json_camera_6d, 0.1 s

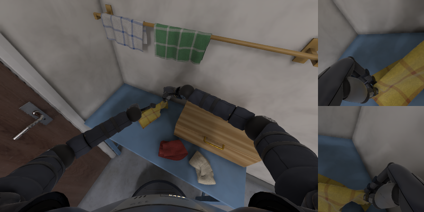R 35 -42 778, -26 55 79, -34 -82 46, 0, tips 15 36 125, 20 49 125, 4 48 125, -13 47 122, -27 49 110. L -126 58 781, 10 53 84, 40 75 -53, 0, tips 15 -37 125, 22 -50 125, 4 -49 126, -13 -47 122, -28 -49 109. Base. Head 0 52. Camera 720, 0 -61 -79
{"right": {"position": [0.035, -0.042, 0.778], "rotation": [-0.903, 0.148, -0.404, -0.341, -0.820, 0.460], "gripper": 0.000, "thumb": [0.015, 0.036, 0.125], "index": [0.020, 0.049, 0.125], "middle": [0.004, 0.048, 0.125], "ring": [-0.013, 0.047, 0.122], "little": [-0.027, 0.049, 0.110]}, "left": {"position": [-0.126, 0.058, 0.781], "rotation": [0.909, -0.394, 0.137, 0.403, 0.749, -0.526], "gripper": 0.000, "thumb": [0.015, -0.037, 0.125], "index": [0.022, -0.050, 0.125], "middle": [0.004, -0.049, 0.126], "ring": [-0.013, -0.047, 0.122], "little": [-0.028, -0.049, 0.109]}, "base": [0.000, 0.000, 0.000], "head": [0.000, 0.909]}

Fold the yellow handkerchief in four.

{"right": {"position": [0.033, -0.049, 0.770], "rotation": [-0.920, 0.122, -0.373, -0.301, -0.829, 0.471], "gripper": 0.000, "thumb": [0.017, 0.056, 0.119], "index": [0.020, 0.040, 0.121], "middle": [0.005, 0.044, 0.123], "ring": [-0.013, 0.047, 0.122], "little": [-0.027, 0.049, 0.110]}, "left": {"position": [-0.129, 0.046, 0.770], "rotation": [0.913, -0.393, 0.107, 0.388, 0.759, -0.523], "gripper": 0.000, "thumb": [0.017, -0.058, 0.117], "index": [0.020, -0.038, 0.120], "middle": [0.005, -0.042, 0.122], "ring": [-0.013, -0.048, 0.122], "little": [-0.028, -0.049, 0.109]}, "base": [0.000, 0.000, 0.000], "head": [0.000, 0.909]}
